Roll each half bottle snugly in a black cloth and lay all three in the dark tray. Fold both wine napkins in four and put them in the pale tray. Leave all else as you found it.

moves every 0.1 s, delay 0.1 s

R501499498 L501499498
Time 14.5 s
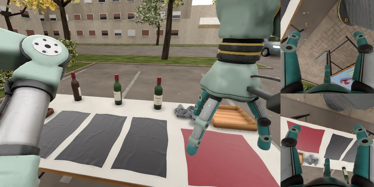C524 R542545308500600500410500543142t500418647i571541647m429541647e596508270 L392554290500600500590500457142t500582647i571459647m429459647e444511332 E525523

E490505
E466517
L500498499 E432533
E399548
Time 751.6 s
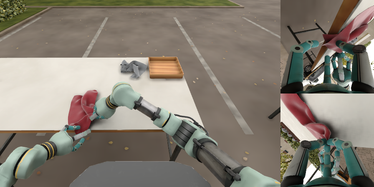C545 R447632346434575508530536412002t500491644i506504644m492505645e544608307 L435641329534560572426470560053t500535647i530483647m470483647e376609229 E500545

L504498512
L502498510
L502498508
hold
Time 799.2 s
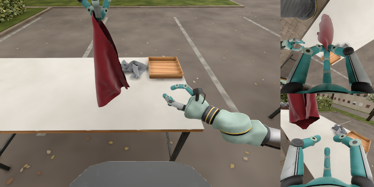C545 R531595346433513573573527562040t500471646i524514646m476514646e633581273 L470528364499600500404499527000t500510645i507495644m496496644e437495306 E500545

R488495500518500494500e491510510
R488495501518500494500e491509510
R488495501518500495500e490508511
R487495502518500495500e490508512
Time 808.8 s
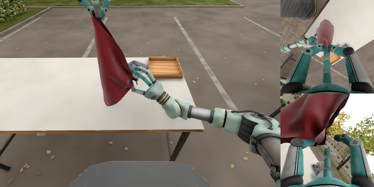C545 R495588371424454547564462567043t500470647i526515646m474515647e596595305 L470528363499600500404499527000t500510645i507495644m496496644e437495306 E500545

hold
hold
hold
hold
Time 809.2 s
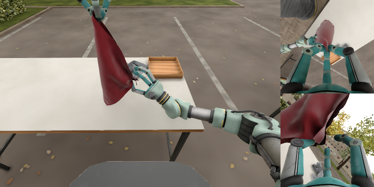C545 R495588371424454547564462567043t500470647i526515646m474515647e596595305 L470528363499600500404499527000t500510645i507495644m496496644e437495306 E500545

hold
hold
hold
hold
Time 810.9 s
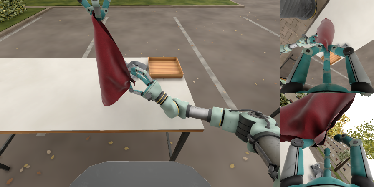C545 R492589370422456544562453563043t500470647i526515646m474515647e593594306 L470528363499600500404499527000t500510645i507495644m496496644e437495306 E500545

R491502497507500495500
R491502498508500495500
R492503498508501494500
R492504498508501494500
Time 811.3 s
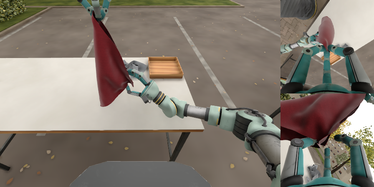C545 R488590370419457540559444558043t500470647i526515646m474515647e591594308 L470528363499600500404499527000t500510645i507495644m496496644e437495306 E500545

R493505498508501494500
R493505499508501494500
R495505499508501494500
R496504498508501494500
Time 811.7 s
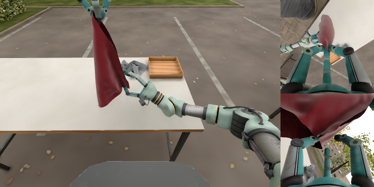C545 R486592369417459537555434551043t500470647i526515646m474515647e589593309 L470528363499600500404499527000t500510645i507495644m496496644e437495306 E500545

R498503498507501494500
R499502498506501495500
R500501498505500496500
R500501498504500497500
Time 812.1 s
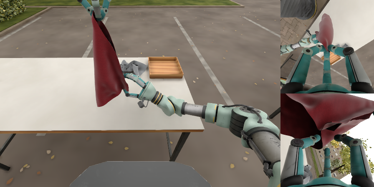C545 R485594369414462535551426544043t500470647i526515646m474515647e589592310 L470528363499600500404499527000t500510645i507495644m496496644e437495306 E500545

hold
hold
hold
hold
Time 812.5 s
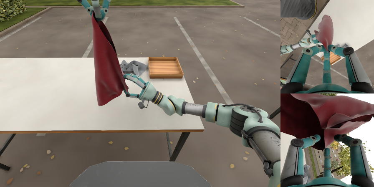C545 R485595369413463533549424542043t500470647i526515646m474515647e589591310 L470528363499600500404499527000t500510645i507495644m496496644e437495306 E500545

hold
hold
hold
hold
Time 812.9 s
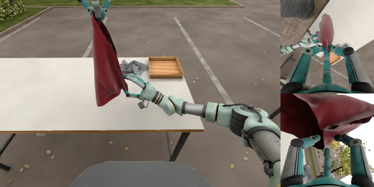C545 R485595369413463533549424542043t500470647i526515646m474515647e589591310 L470528363499600500404499527000t500510645i507495644m496496644e437495306 E500545

hold
hold
hold
hold
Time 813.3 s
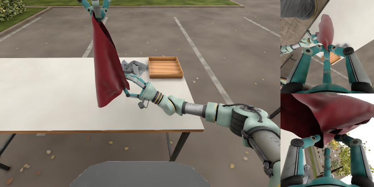C545 R485595369413463533549424542043t500470647i526515646m474515647e589591310 L470528363499600500404499527000t500510645i507495644m496496644e437495306 E500545

hold
hold
hold
hold
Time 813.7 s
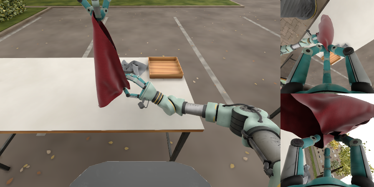C545 R485595369413463533549424542043t500470647i526515646m474515647e589591310 L470528363499600500404499527000t500510645i507495644m496496644e437495306 E500545

hold
hold
hold
hold
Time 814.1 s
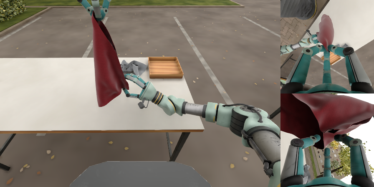C545 R485595369413463533549424542043t500470647i526515646m474515647e589591310 L470528363499600500404499527000t500510645i507495644m496496644e437495306 E500545

hold
hold
hold
hold
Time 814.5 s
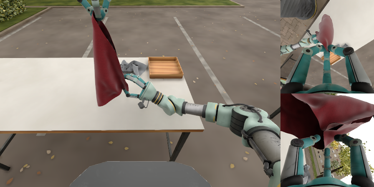C545 R485595369413463533549424542043t500470647i526515646m474515647e589591310 L470528363499600500404499527000t500510645i507495644m496496644e437495306 E500545

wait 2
R502499498499500500500
R505499496498500500500
R509500495497499501500
R512501493496499502500
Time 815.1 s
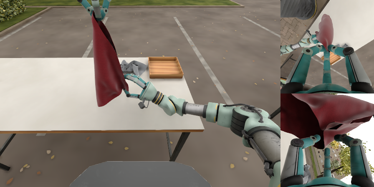C545 R486595368413463534549425544043t500470647i526515646m474515647e591591309 L470528363499600500404499527000t500510645i507495644m496496644e437495306 E500545

R514502493494498502500
R516502491493498502500
R515500491492498502500
R515500490491498502500
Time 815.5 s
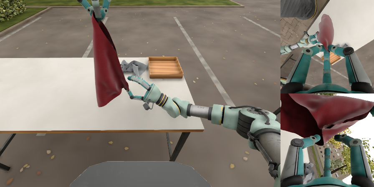C545 R491596366414464535550430550043t500470647i526515646m474515647e596591307 L470528363499600500404499527000t500510645i507495644m496496644e437495306 E500545

R513499490489497503500
R512499490487496503500
R511498490486496503500
R511498491485496503500
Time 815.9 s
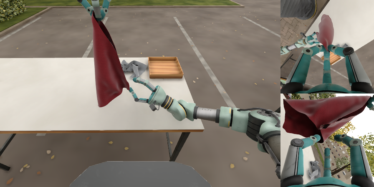C545 R496596363413466537550440562043t500470647i526515646m474515647e602590304 L470528363499600500404499527000t500510645i507495644m496496644e437495306 E500545

R510498491485496504500
R509498490485496504500
R507498489486496504500
R504498489486496503500
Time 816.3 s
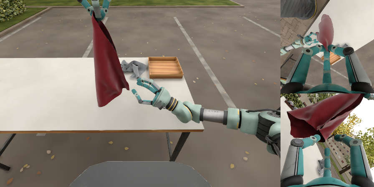C545 R500596360413469539549455575043t500470647i526515646m474515647e607588301 L470528363499600500404499527000t500510645i507495644m496496644e437495306 E500545

R501496488486496503500
R498494488487496503500
R495492488489497503500
R494490489491497502500e502494502
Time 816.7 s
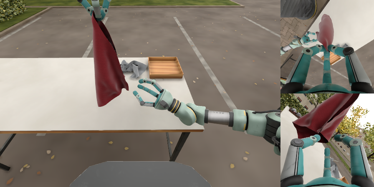C545 R501595356412472540547471583043t500470647i526515646m474515647e609587300 L470528363499600500404499527000t500510645i507495644m496496644e437495306 E500545

R493491490493498502500
R495492492495498501500
R496495495
hold
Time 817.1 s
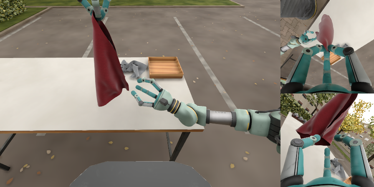C545 R499592353412474540545479587043t500470647i526515646m474515647e610585300 L470528363499600500404499528000t500510645i507495644m496496644e437495306 E500545

hold
R499498499500500500500
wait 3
R499499498
R499498498
R499495500500499500500
R499490502500497500500
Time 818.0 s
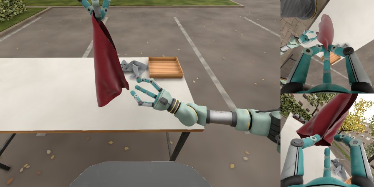C545 R498592353412474540545480587043t500470647i526515646m474515647e610585300 L470528363499600500404499527000t500510645i507495644m496496644e437495306 E500545

R498483504500495500500
R497477505500493500500
R496471508500491500500
R494468510500489500500
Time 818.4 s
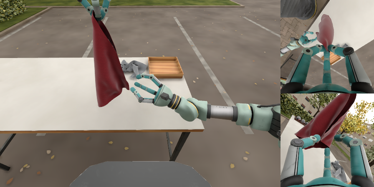C545 R498586355410474534539480590043t500470647i526515646m474515647e610577304 L470528363499600500404499527000t500510645i507495644m496496644e437495306 E500545

R493465511500488500500
R492465511500488500500
R491465511500489499500
R489466511500490499500
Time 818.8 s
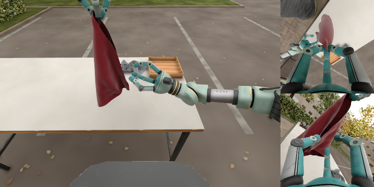C545 R496574359406474520526480595043t500470647i526515646m474515647e605564310 L470528363499600500404499527000t500510645i507495644m496496644e437495306 E500545

R487466512500490500500
R486467512500490500500
R486471511500491500500
R487475509500492500500
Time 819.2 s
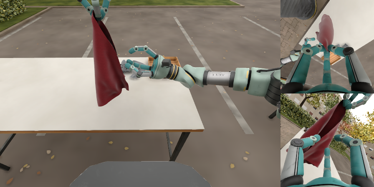C545 R491562364404474508513480597043t500470647i526515646m474515647e598554316 L470528363499600500404499527000t500510645i507495644m496496644e437495306 E500545

R490481506500494500500
R492486504500496500500
R496491501
hold
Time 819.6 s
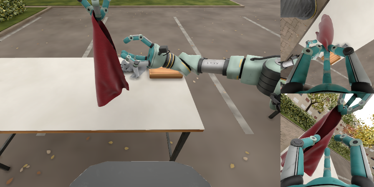C545 R488556366403474501506480598043t500470647i526515646m474515647e593551318 L470528363499600500404499527000t500510645i507495644m496496644e437495306 E500545

hold
hold
R498498499
R496496500
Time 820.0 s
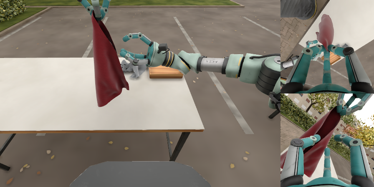C545 R488556366403474500506480598043t500470647i526515646m474515647e593551318 L470527363499600500404499527000t500510645i507495644m496496644e437495306 E500545

R493495500
R492493501
R490493501
R487494502
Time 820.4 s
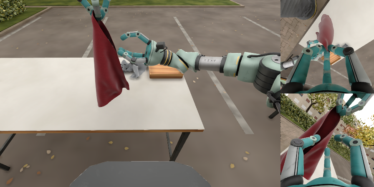C545 R485554367403474500506480598043t500470647i526515646m474515647e591550319 L470528363499600500404499527000t500510645i507495644m496496644e437495306 E500545

R484496502
R483498502
R485499502
R487501501
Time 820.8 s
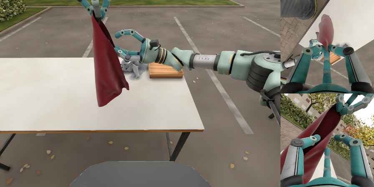C545 R479553368403474500506480598043t500470647i526515646m474515647e586550321 L470528363499600500404499527000t500510645i507495644m496496644e437495306 E500545

R493504500
R497507498
R502511496
R503514495e498508501
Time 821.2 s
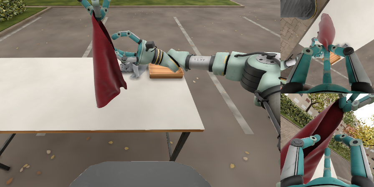C545 R478556369403474500506480598043t500470647i526515646m474515647e584552321 L470528363499600500404499527000t500510645i507495644m496496644e437495306 E500545

R504515494500501500500
R503514495
R503514495500502500500
R503513495500503500500
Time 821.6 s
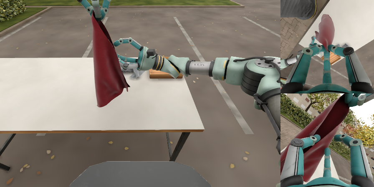C545 R479562367403474502507480598043t500470647i526515646m474515647e586555321 L470528363499600500404499527000t500510645i507495644m496496644e437495306 E500545

R504511495
R504509497500502500500
R503507497500502500500
R501505497
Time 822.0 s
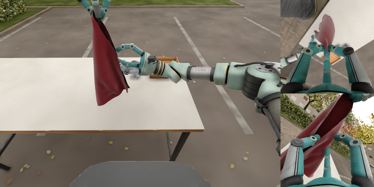C545 R480566367404474505510480598043t500470647i526515646m474515647e588558320 L470528363499600500404499527000t500510645i507495644m496496644e437495306 E500545

hold
hold
hold
hold
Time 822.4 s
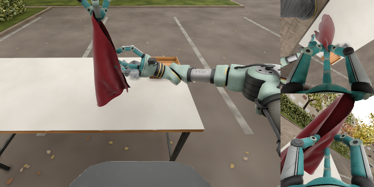C545 R480567366404474505511480597043t500470647i526515646m474515647e588559320 L470528363499600500404499527000t500510645i507495644m496496644e437495306 E500545

hold
hold
hold
hold
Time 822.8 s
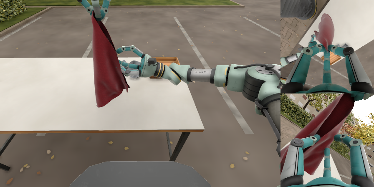C545 R480567366404474505511480597043t500470647i526515646m474515647e588559320 L470528363499600500404499527000t500510645i507495644m496496644e437495306 E500545

hold
hold
hold
hold
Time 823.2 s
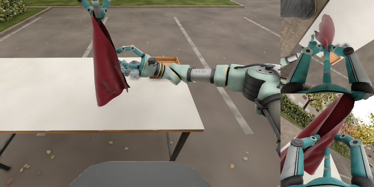C545 R480567366404474505511480597043t500470647i526515646m474515647e588559320 L470528363499600500404499527000t500510645i507495644m496496644e437495306 E500545

hold
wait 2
R501500499
R502502498501501500500
R503504498501502500500
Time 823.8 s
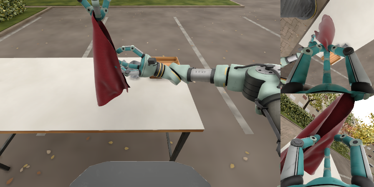C545 R481567366404474505511480597043t500470647i526515646m474515647e588559320 L470528363499600500404499527000t500510645i507495644m496496644e437495306 E500545

R504506497500503500500
R505508497500504500500
R506510497500505500500
R507510497500505499500
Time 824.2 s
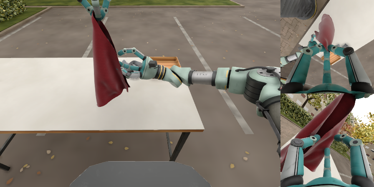C545 R482570366404474509515480597043t500470647i526515646m474515647e591562318 L470528363499600500404499527000t500510645i507495644m496496644e437495306 E500545

R507511497500505499500
R507511497500506500500
R506511497500506500500
R505511496500506500500
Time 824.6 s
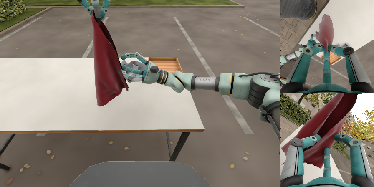C545 R485575366405474516522480596043t500470647i526515646m474515647e595566316 L470528363499600500404499527000t500510645i507495644m496496644e437495306 E500545

R505511497500505500500
R505510497500505500500
R504508497500504500500
R503506497501504500500
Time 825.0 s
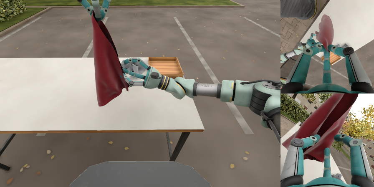C545 R487579365406474522528480594043t500470647i526515646m474515647e597571314 L470528363499600500404499527000t500510645i507495644m496496644e437495306 E500545

R502504497
hold
R500500499500501500500
R499499499
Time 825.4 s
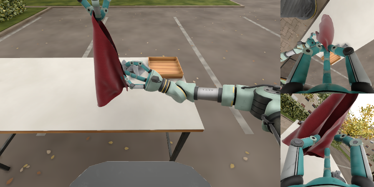C545 R488581365407474525530479593043t500470647i526515646m474515647e598573313 L470528363499600500404499527000t500510645i507495644m496496644e437495306 E500545

hold
hold
hold
hold
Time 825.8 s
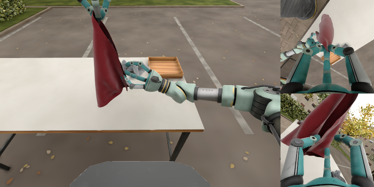C545 R488581365407474525531479593043t500470647i526515646m474515647e598573313 L470528363499600500404499527000t500510645i507495644m496496644e437495306 E500545

hold
hold
hold
hold
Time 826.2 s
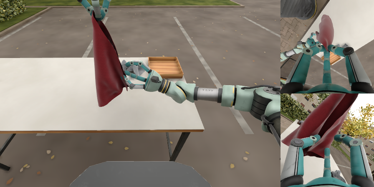C545 R488581365407474525531479593043t500470647i526515646m474515647e598573313 L470528363499600500404499527000t500510645i507495644m496496644e437495306 E500545

hold
hold
hold
R500500498
R500502498
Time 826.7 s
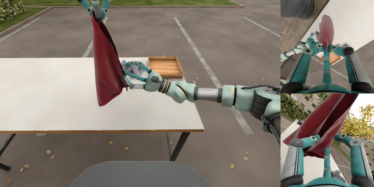C545 R488581365407474525531479593043t500470647i526515646m474515647e598573313 L470528363499600500404499527000t500510645i507495644m496496644e437495306 E500545

R501505497500501500500
R502507497
R502510496500502500500
R502511496500503500500
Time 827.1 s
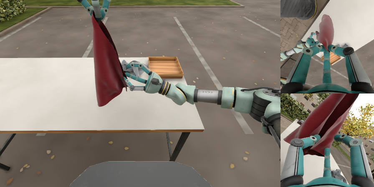C545 R488584365407474527532479592043t500470647i526515646m474515647e598575312 L470528363499600500404499527000t500510645i507495644m496496644e437495306 E500545

R502511496
R502509497500502500500
R502506498
R501505498500501500500
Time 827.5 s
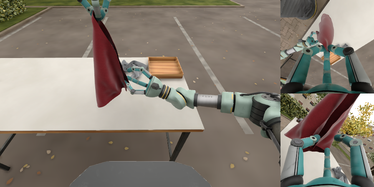C545 R489588364408474529535480592043t500470647i526515646m474515647e599578311 L470528363499600500404499527000t500510645i507495644m496496644e437495306 E500545

hold
hold
hold
hold
